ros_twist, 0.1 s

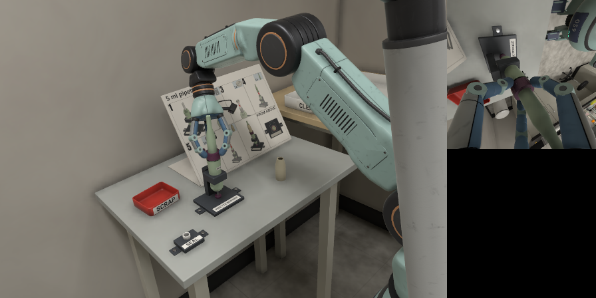R 495 -41 917, -38 32 -87, -65 57 50, 34, tips 0 -24 146, 22 13 147, -23 14 146. Base. Camera -106 541 1351, 62 -64 -46, -75 -65 -10

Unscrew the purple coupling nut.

twist: {linear: {x: 0.000, y: 0.000, z: 0.000}, angular: {x: 0.00, y: 0.00, z: 0.00}}
gripper: {position: 0.038}
thumb: {thumb_x: 0.000, thumb_y: -0.025, thumb_z: 0.000}
index: {index_x: 0.013, index_y: 0.018, index_z: 0.001}
middle: {middle_x: -0.015, middle_y: 0.005, middle_z: 0.001}
cmd_vel: {linear: {x: 0.000, y: 0.000}, angular: {z: 0.00}}
